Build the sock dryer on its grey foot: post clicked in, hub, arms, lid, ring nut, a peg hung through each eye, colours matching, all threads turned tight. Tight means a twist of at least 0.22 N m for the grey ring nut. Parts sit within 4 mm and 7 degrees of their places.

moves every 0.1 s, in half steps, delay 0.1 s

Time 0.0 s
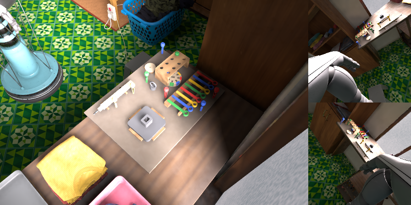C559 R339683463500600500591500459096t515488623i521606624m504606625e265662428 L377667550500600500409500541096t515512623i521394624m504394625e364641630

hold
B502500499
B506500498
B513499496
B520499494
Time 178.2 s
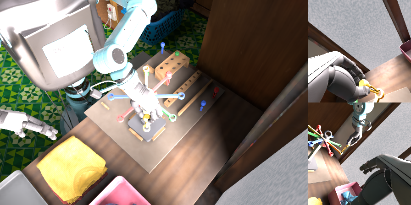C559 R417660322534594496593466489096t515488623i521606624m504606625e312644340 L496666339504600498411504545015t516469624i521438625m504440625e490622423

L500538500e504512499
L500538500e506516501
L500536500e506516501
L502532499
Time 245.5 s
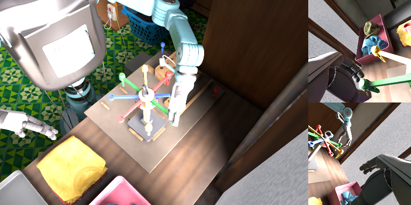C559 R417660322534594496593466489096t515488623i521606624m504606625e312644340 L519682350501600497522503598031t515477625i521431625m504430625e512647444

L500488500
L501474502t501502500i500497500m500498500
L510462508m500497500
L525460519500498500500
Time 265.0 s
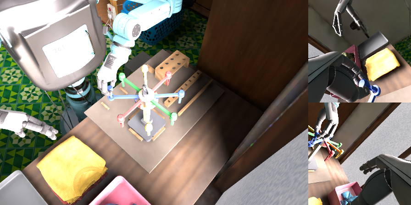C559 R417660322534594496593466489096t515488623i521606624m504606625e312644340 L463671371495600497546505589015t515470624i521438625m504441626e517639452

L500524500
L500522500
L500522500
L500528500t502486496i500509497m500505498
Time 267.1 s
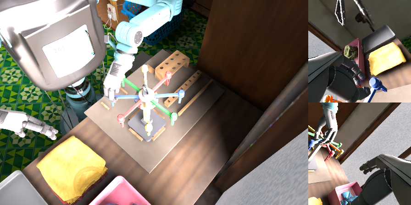C559 R417660322534594496593466489096t515488623i521606624m504606625e312644340 L469677368496600497531504595021t516472624i521435625m504438624e517640453

L560488450502412496500
L558490450503408498500
L557492448502408499500e459468438
L557492445502408499500
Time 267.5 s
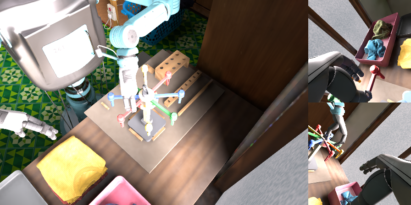C559 R417660322534594496593466489096t515488623i521606624m504606625e312644340 L482674358499600498471502596036t515479624i521428625m504428625e513635445

L555492442503410498500
L549498441503420498500
L546500443503434498500
L533506459502456499500
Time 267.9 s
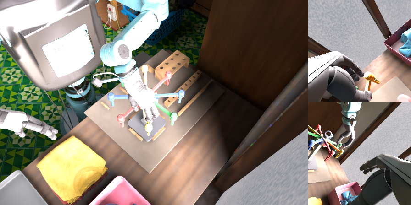C559 R417660322534594496593466489096t515488623i521606624m504606625e312643340 L493673346500600499420500559037t515479624i521427625m504427625e500631429

L515512476499476498500
L505512489499490498500
hold
hold
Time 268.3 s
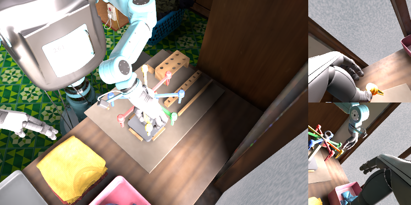C559 R417660322534594496593466489096t515488623i521606624m504606625e312643340 L498674340501600500408501540037t515479624i521427625m504427625e491632421

hold
L500508500
L500516500
L500522500
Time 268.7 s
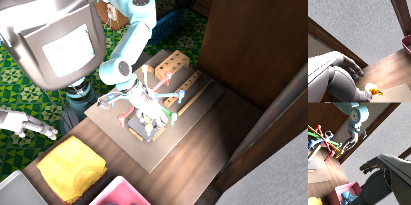C559 R417660322534594496593466489096t515488623i521606624m504606625e312643340 L498676340501600500408501540037t515479624i521427625m504427625e491632421

L500524500
L500522500
L500520500t500498500i500502500m500502500
L500512500501500502500t500495500i500504500m500504500
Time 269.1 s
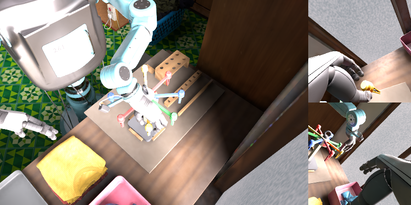C559 R417660322534594496593466489096t515488623i521606624m504606625e312643340 L498680340501600500408501540037t515479624i521428625m504427625e492635421

Lm500504500
Lt500496500i500504500m500504500
Lt500497500i500504500m500504500
Lt500497500i500504500m500504500
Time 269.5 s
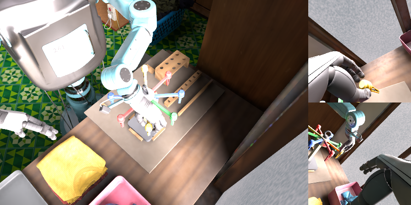C559 R417660322534594496593466489096t515488623i521606624m504606625e312643340 L498681340500600500408500540027t515474624i521432625m504433625e492636421

Lt500497500i500504500m500504500
Lt500497500i500504500m500504500
Lt500496500i500504500m500504500
Lt500501500i500502500m500504500
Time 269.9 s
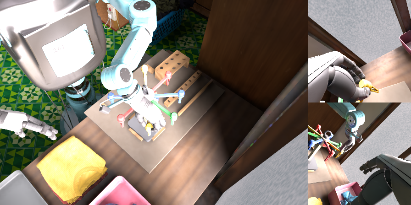C559 R417660322534594496593466489096t515488623i521606624m504606625e312643340 L498681340500600500408500540019t515471624i521437625m504438625e492636421

Li500499500m500505500
Lt500493498i500504498m500501499
Lt501484496i500509497m500502498
Lt501487497i500506498m500501499
Lt501488497i500507498m501503499
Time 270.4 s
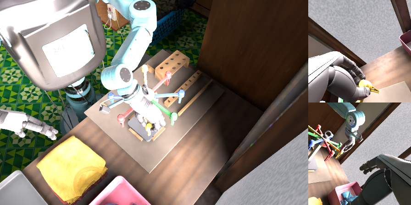C559 R417660322534594496593466489096t515488623i521606624m504606625e312643340 L498681340500600500408500540016t516470624i521439625m504439625e492636421

Lt501488497i499508498
Lt501487496m500504498
L497498499t501486496i499509497m500505498
L493500500
L490500499i500510497
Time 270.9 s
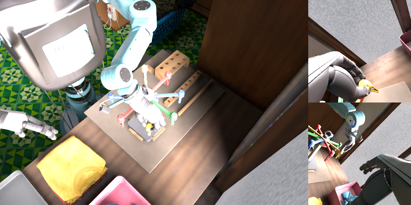C559 R417660322534594496593466489096t515488623i521606624m504606625e312643340 L498681340500600501408500540016t516469624i521438625m504439625e492636421

L490500499t501486496
L493500500t501485496
hold
L502500499t502485495
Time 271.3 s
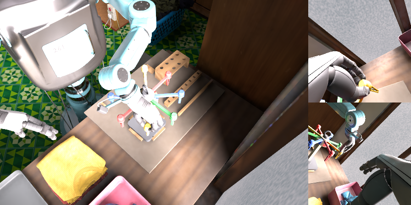C559 R417660322534594496593466489096t515488623i521606624m504606625e312643340 L496681340500600500408500540015t515469624i521439625m504439625e491636421

L504500499t502488496i499508497m500505498
Lt501496499i500503499m500502499
L503500501t500501500i500499500m500499500
Lt500501500i500498500m500498500
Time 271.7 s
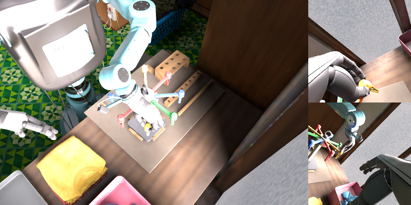C559 R417660322534594496593466489096t515488623i521606624m504606625e312643340 L497681339500600500408500540016t515470624i521439625m504439625e491636421

Lt500501500i500498500m500498500
Lt500502500i500498500m500497500
Lt500505500i500495500m500494500
Lt500505500i500495500m500494500
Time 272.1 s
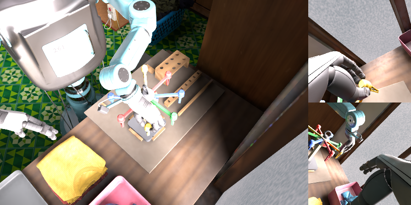C559 R417660322534594496593466489096t515488623i521606624m504606625e312643340 L497681340500600500408500540021t515472624i521436625m504436625e492636421

Lt500503500i500496500
hold
L500496500
L500486500
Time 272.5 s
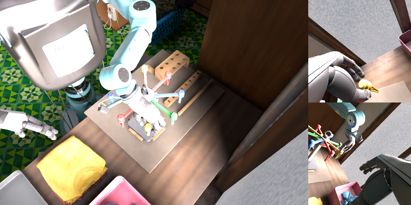C559 R417660322534594496593466489096t515488623i521606624m504606625e312643340 L497681340500600501408500540030t515476624i521431625m504430625e492636421

L502474503500502500500t500503500i500497500m500497500e503480505
L511468519500506500500e523476521
L523470542500512500500i500497500e548480540
L547478567500524500500e579488575
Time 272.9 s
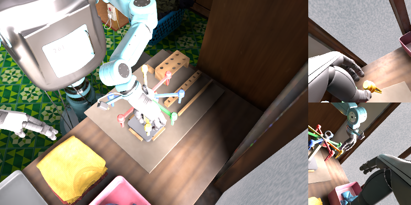C559 R417660322534594496593466489096t515488623i521606624m504606625e312644340 L498677341500600501409500542035t515478624i521429625m504428625e493633423

L568486587500536500500e597496609
L585494595501546502500e594506627
L592496595501550502500e580516634
L587500584500544500500e558516623
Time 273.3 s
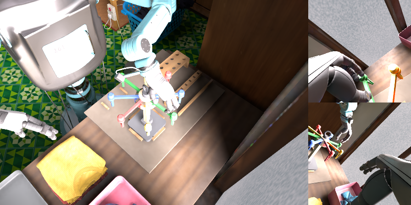C559 R417659322534594496593466489096t515488623i521606624m504606625e312644340 L511673358501600500422500562037t515479624i521427625m504427625e511632444

L575502570500532500500
L554506548501520502500
L531510528
L513508513500502500500
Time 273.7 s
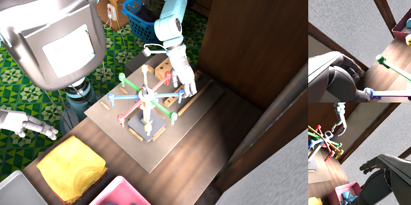C559 R417660322534594496593466489096t515488623i521606624m504606625e312644340 L526674373500600500440500580037t515479624i521427625m504427625e520635465

hold
hold
hold
L500514500
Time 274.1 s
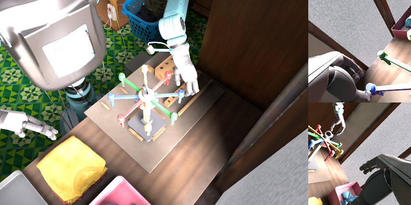C559 R417660322534594496593466489096t515488623i521606624m504606625e312644340 L528675375500600500441500581037t515479624i521427625m504427625e521636467

L498526501
L499530503
L499526503t501497500i500502500m500503500
L500518500t501495500i500504500m500505500
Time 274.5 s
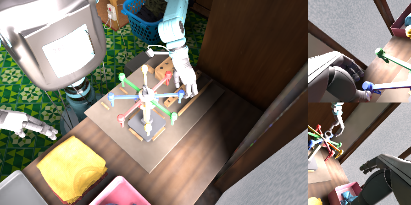C559 R417660322534594496593466489096t515488623i521606624m504606625e312644340 L528679375500600500441500581037t515479624i521427625m504427625e521638467

Li500504500
Lt500496500i500504500m500505500
Lt500497500i500504500m500505500
Lt500497500i500504500m500505500
